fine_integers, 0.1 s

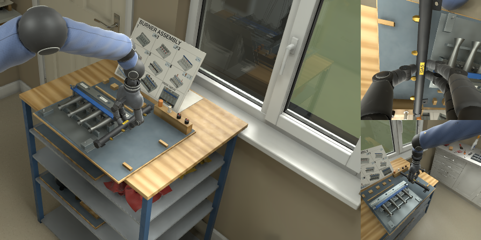R 282 -935 1015, 7 6 -100, 65 75 9, 18, tips 0 -21 175, 15 20 177, -15 19 178. Base. Camera -1074 -880 2131, 77 -15 -62, -10 -99 12
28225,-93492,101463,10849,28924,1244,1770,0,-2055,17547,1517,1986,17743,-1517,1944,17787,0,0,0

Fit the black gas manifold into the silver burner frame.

29098,-90644,103123,8313,29859,1184,291,0,1654,15393,1517,-1081,16309,-1517,-1233,16275,-6,-5,-1
